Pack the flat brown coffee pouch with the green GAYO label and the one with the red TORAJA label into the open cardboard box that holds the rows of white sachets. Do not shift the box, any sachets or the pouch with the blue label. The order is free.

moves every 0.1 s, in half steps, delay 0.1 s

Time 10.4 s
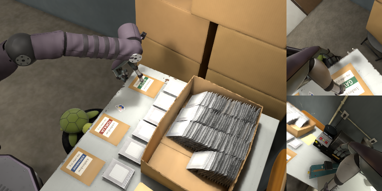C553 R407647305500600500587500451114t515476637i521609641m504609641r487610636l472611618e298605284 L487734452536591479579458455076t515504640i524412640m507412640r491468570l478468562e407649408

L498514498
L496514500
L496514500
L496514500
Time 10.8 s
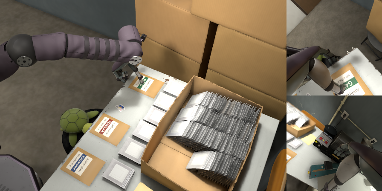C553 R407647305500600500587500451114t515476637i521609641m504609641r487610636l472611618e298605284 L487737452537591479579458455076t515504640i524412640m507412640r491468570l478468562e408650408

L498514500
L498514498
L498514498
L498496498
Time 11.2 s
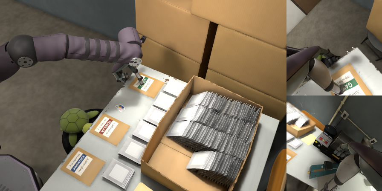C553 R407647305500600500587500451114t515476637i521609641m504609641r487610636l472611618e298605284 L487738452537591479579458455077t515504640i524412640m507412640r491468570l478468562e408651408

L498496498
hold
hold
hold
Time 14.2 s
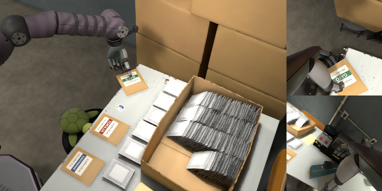C553 R407647305500600500587500451114t515476637i521609641m504609641r487610636l472611618e298605284 L481735460533569435532427439044t515497640i524438640m506438640r491468569l478468562e399647427

Li500505500m500505500
Lt500494500i500506500m500506500
Lt500494500i500506500m500506500
Lt500493500i500501499m500506500
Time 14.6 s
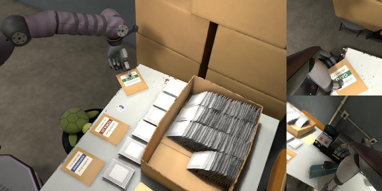C553 R407647305500600500587500451114t515476637i521609641m504609641r487610636l472611618e298605284 L481735460533567434530426440031t515491640i524445641m507445641r491468570l478468563e398648428

Lt500493500m500506500
Lt500493500m500506499
Lt500493500m500506500
Lt500493500m500505500
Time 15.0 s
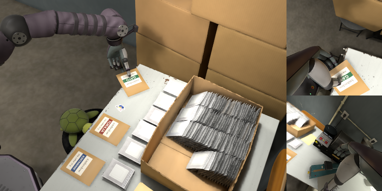C553 R407647305500600500587500451114t515476637i521609641m504609641r487610636l472611618e298605284 L481735460533567434530426440018t515482640i524446641m507453641r491468570l478468563e398648428

Lt500493500
Lt500493500
Lt500493500
Lt500493499
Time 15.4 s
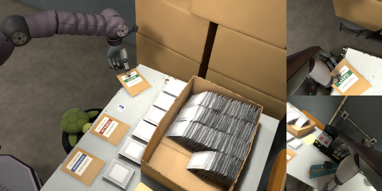C553 R407647305500600500587500451114t515476637i521609641m504609641r487610636l472611618e298605284 L481735460533567434530426440007t515473640i524445641m507458641r491468570l478468563e398648428

Lt500493499
Lt499493499
Lt499498500
Lt500494498i499503499m499505497r500500499l500500498
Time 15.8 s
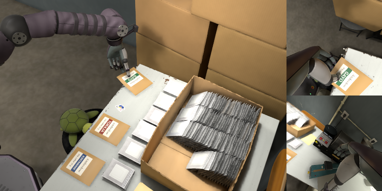C553 R407647305500600500587500451114t515476637i521609641m504609641r487610636l472611618e298605284 L481735460533567434530426440004t516469640i524445641m507456642r491468570l478468563e398648428

Lr500500497l500500497
Lr500500496l500500497
Lm500504498r500500496l500499497
Lr500499497l500499497
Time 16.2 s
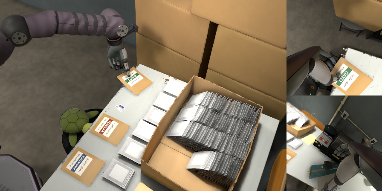C553 R407647305500600500587500451114t515476637i521609641m504609641r487610636l472611618e298605284 L481735460533567434530426440003t516469640i523447640m506456642r491468568l478468561e398648428

hold
Lr500499499
Lr500499499
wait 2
R496494498 L498494498t499494499
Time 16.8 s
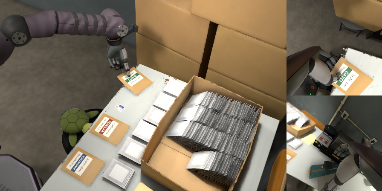C553 R407647305500600500587500451114t515476637i521609641m504609641r487610636l472611618e298605284 L481735460533567434530426440002t516469640i523447640m507456642r491466564l478467557e398648428

R496484498e502486500 L498482498e500488504
R496468500e502470500 L498466498e500472504
R498450500e502454502 L500448498e500454502
R498434500e504444502 L500432500e500444500
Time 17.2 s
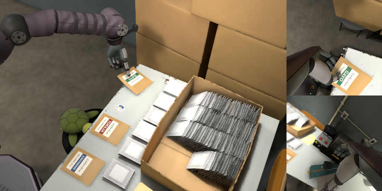C553 R407646305500600500587500451114t515476637i521609641m504609641r487610636l472611618e298604284 L481733460533567434530426440002t517468640i523447640m507456642r491466564l478467557e398646428

R498430498e504440502 L498428500e500440500
R496430498e504440502 L498428500e500438500
R496436498e502440500 L496434500e500440500
R496440500e502440500 L498438500e500442502
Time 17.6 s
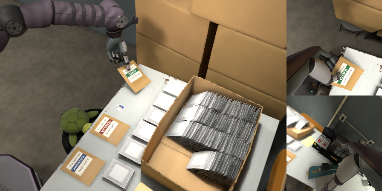C553 R407636305500600500587500451114t515476637i521609641m504609641r487610636l472611618e298595284 L481723460533567434530426440001t517468640i523448640m507456642r491466564l478467557e398637428

R496440500e502440500 L496438500e502442502
R496438500e502440502 L498436500e500442500
R496438500e502440502 L498438500e502442500
R496440498e502440500 L498440498e502444500
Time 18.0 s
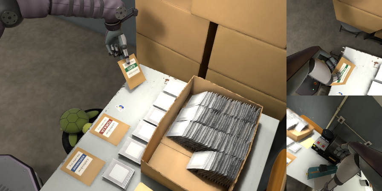C553 R407627305500600500587500451114t515476637i521609641m504609641r487610636l472611618e298586284 L481714460533567434530426440001t517468640i523448640m507456642r491466564l478467557e398628428

R498450498e500440500 L498450498e504446502
R498466498e500454500 L496464498e504460502
hold
L496490500
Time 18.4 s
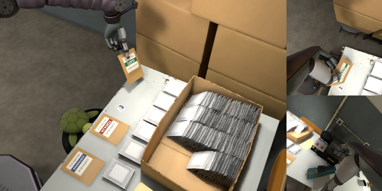C553 R407619305500600500587500451114t515476637i521609641m504609641r487610636l472611618e298577284 L481706460533567434530426440001t517468640i523448640m507456642r491466564l478467557e398619428

hold
hold
L502488490502506500500
L506482476506514502500
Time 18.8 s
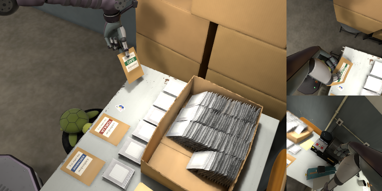C553 R407618305500600500587500451114t515476637i521609641m504609641r487610636l472611618e298576284 L481705460533567434530426440001t517468640i523448640m507456642r491466564l478467557e398618428

L516468452512530504500
L522454428518546506500
L532438402524562506500
L536428382530572506500
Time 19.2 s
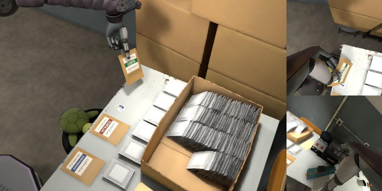C553 R407618305500600500587500451114t515476637i521609641m504609641r487610636l472611618e298576284 L483702455524571434524430433000t518467640i523448640m507456642r491466564l478467557e399617425

L540422370534580502500
L540420364536582500500
L537420362536584496500
L537420362534584492500
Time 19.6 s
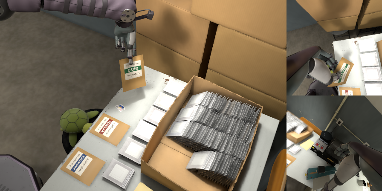C553 R407618305500600500587500451114t515476637i521609641m504609641r487610636l472611618e298576284 L487692437497582442495442419000t518467640i523448640m507456642r491466564l478467557e401612413

L535424360532584488500
L533430360530586484500
R496498500 L533444362526586484500
L534456364520586482500
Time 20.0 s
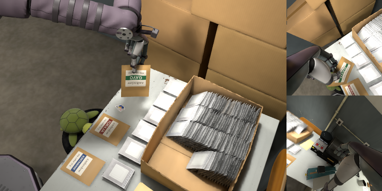C553 R407618305500600500587500451114t515476637i521609641m504609641r487610636l472611618e298576284 L492682417480591463456458421000t518467640i523448640m507456642r491466564l478467557e399605402

L534472368516588484500
L534482370512588484500
L534488370508590484500
L534492372506590484500
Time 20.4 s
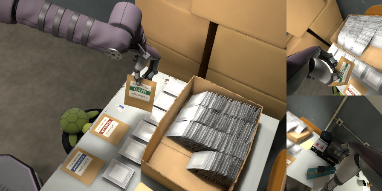C553 R407618305500600500587500451114t515476637i521609641m504609641r487610636l472611618e298576284 L497677398475595483421470446000t518466640i523448640m507456642r491466564l478467557e397601396

L534494372504590482500t497496499i500501500m499505497r500500499l500500499
L534494372502590482500t497495499
L536498372500590484500i500502500r500500498l500499498
L542502372498588486500t497495498r500499498
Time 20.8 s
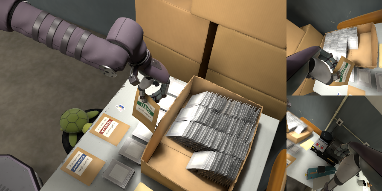C553 R407618305500600500587500451114t515476637i521609641m504609641r487610636l472611618e298576284 L503676379479598498403478488000t519466640i523448640m507456642r491466563l478467557e398602393

L548510378498582490500
L550514390496574492500l500500499
L544516414498558494500
L534514438498542496500
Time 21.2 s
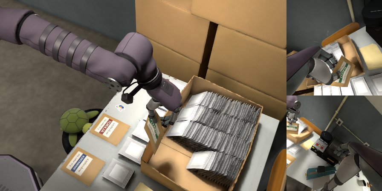C553 R407618305500600500587500451114t515476637i521609641m504609641r487610636l472611618e298576284 L510677363484599505405484527000t519466639i523449640m506457642r491465561l478466555e405612389

L520508464498524498500
Lt496496499
Lr500501501l500500501
Ll500500502
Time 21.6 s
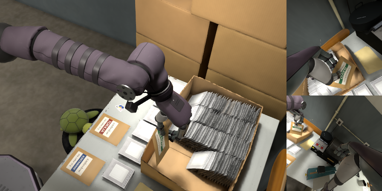C553 R407618305500600500587500451114t515476637i521609641m504609641r487610636l472611618e298576284 L515679353488599507414486548000t519466639i523449640m506457641r491465561l478466554e411621384

Lr500501502
hold
hold
L496498500l500501500
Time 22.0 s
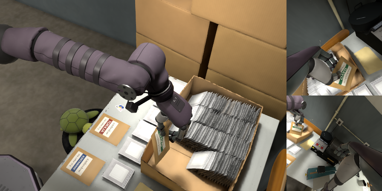C553 R407618305500600500587500451114t515476637i521609641m504609641r487610636l472611618e298576284 L516679353488599507414486549000t519467639i523449640m506458641r491466563l478466556e411622384

Lm500503499
hold
hold
hold
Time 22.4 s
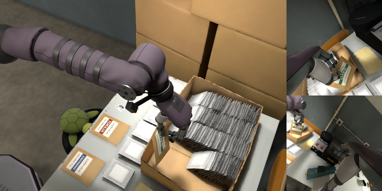C553 R407618305500600500587500451114t515476637i521609641m504609641r487610636l472611618e298576284 L516679353488599507414486549000t519467640i523449640m506458641r491466563l478467556e411622384

hold
hold
hold
hold
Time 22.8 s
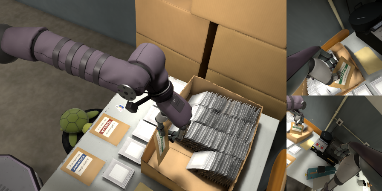C553 R407618305500600500587500451114t515476637i521609641m504609641r487610636l472611618e298576284 L516679353488599507414486549000t519467640i523449640m507458641r491466563l478467556e411622384

hold
hold
hold
hold
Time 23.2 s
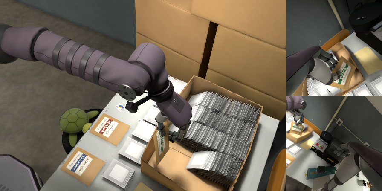C553 R407618305500600500587500451114t515476637i521609641m504609641r487610636l472611618e298576284 L516679353488599507414486549000t519466639i523449640m507456642r491466563l478467556e411622384

hold
hold
hold
L500498500500492500500
